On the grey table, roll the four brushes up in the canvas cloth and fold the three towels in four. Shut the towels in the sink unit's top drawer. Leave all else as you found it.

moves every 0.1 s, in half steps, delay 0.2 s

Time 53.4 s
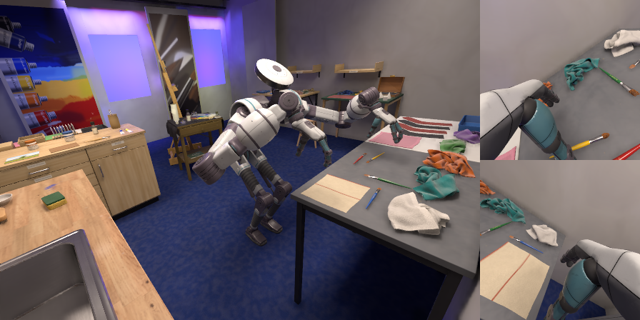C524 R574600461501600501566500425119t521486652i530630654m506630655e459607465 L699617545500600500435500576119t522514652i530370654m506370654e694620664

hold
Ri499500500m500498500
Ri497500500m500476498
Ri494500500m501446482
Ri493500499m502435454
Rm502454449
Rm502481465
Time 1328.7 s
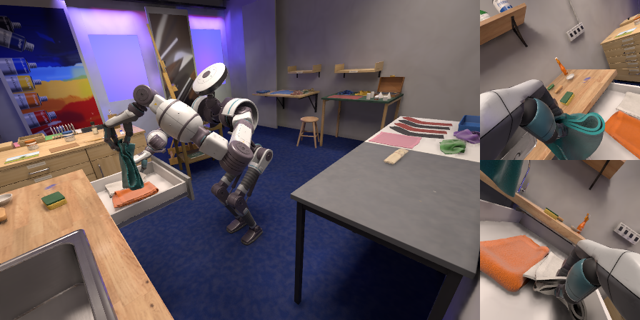C524 R329651545474593473436462433002t517541654i529562655m507565655e325626688 L366573467480598494593521531003t522459654i529434656m506437654e492593458

hold
hold
R500500500
hold
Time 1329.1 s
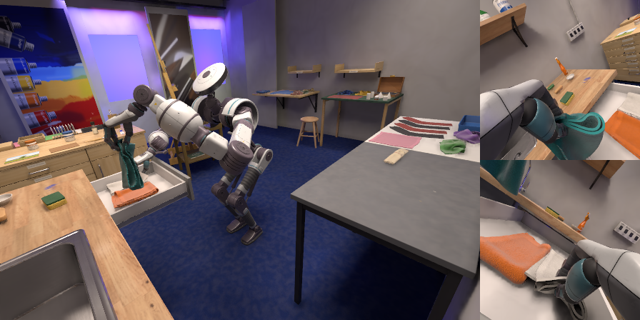C524 R330653547474593473436462433002t517541654i529562655m507565655e326627690 L366573467480598494593521531003t522459654i529434656m506437654e492593458

R502500502t508532488i500482492m500490495
R506502506502500496500t506517494i501499499m499502498
R509502509504500494500t505495499i502518501m499514500
R509500509506498494500t505483500i501523500m500518499
R509500509506498496500t504481500i500524499m500523499
R508500507506500496500i500517499m500515500e492488497
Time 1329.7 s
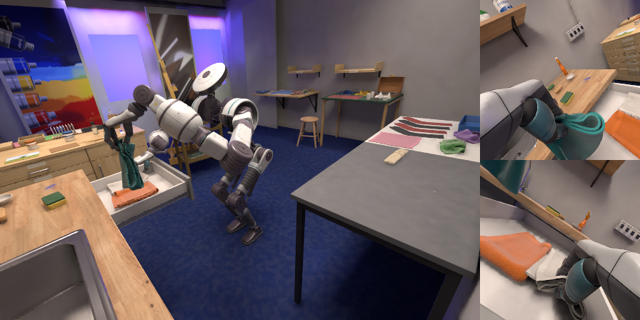C524 R331653548476594474435465433008t518541653i530568655m506571655e326627690 L366573467480598494593521531003t522459654i529434656m506437654e492593458

R506500506504500494500t500496500i500507500m500507501
R504496504504500494500t500501500i500501500
R504498504506500494500m500499500
R506498504506500494500
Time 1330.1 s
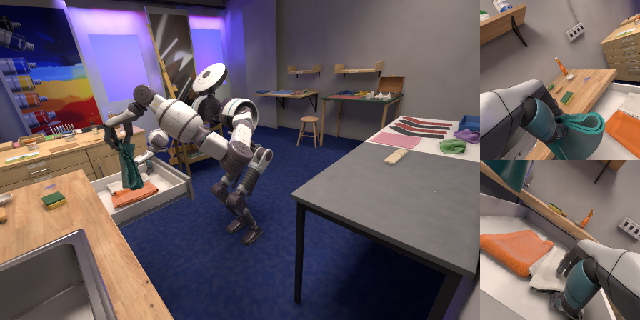C524 R333653550479595478434470431049t521523653i530592655m506592655e325624690 L366573467480598494593521531003t522459654i529434656m506437654e491593458

R506498504504500494500
R504496504504500494500
R504496504504500496500
R504496504
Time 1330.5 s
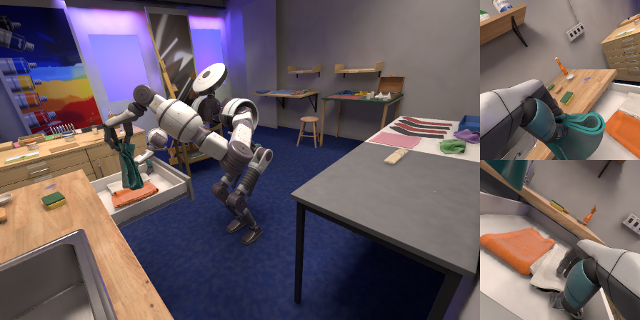C524 R334653551483597482433475430046t522525653i530592655m506591655e324623689 L366573467480598494593521531003t522459654i529434656m506437654e491593458

R506498504
R506500506
R506500504
hold
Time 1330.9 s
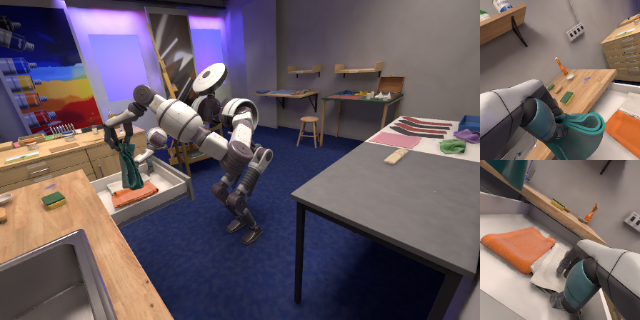C524 R335652551484597483433477430046t522525653i530592655m506591655e324623689 L366573467480598494593521531003t522459654i529434656m506437654e491593458

R500498500
R500498502
hold
hold
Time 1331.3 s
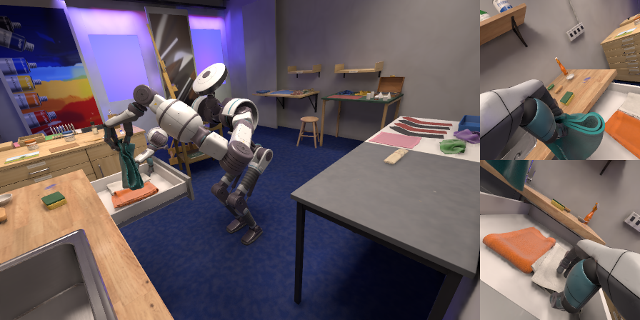C524 R336652552484597483433477430046t522525653i530592655m506591655e324623689 L366573467480598494593521531003t522459654i529434656m506437654e491593458

hold
R500490500
R502478500
R502470502
R504470502
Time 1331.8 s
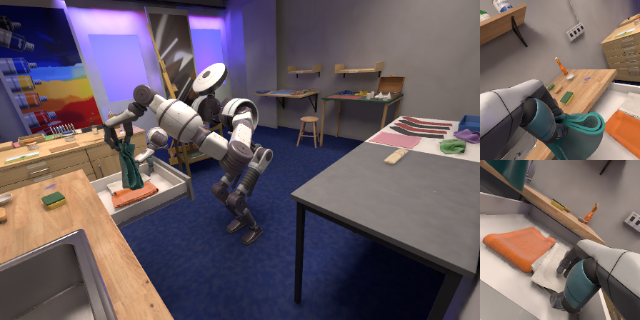C524 R336650552484597483433477430046t522525653i530592655m506591655e324622689 L366573467480598494593521531003t522459654i529434656m506437654e491593458

R502472502
R500470500
R494460498
R486448495e489476485
